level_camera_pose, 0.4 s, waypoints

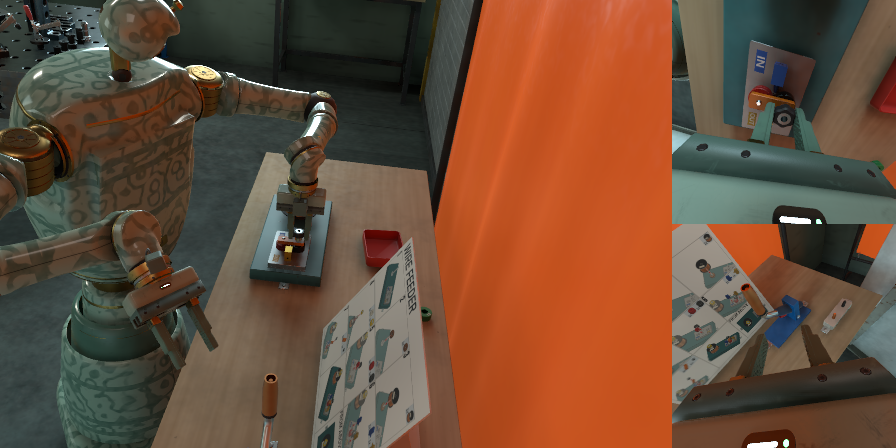R -153 669 652, 57 59 -57, -71 1 -71, 48. L -14 797 1183, 0 100 0, 100 0 -4, 27. Base. Camera 886, 5 54 84, 100 -9 0
R462667413557559443429501429048 L497699546500600500600500496027 B500500500

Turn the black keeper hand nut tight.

L497699546500600500564500423000
